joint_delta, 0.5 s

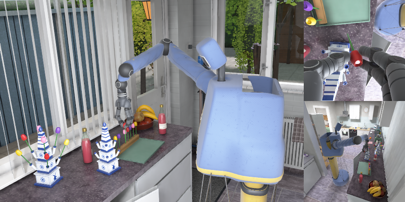R joints 123 36 -115 116 -69 26 8, 668 -131 1225, -5 11 -99, -95 30 8, 14, tips 0 -19 176, 15 17 178, -15 19 178. Torso joints 816. Base. Camera -47 1626 1950, 27 -92 -29, -96 -27 -5

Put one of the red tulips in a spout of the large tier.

R503347532470483488612486t500508497i500494498m500492498 B500500500
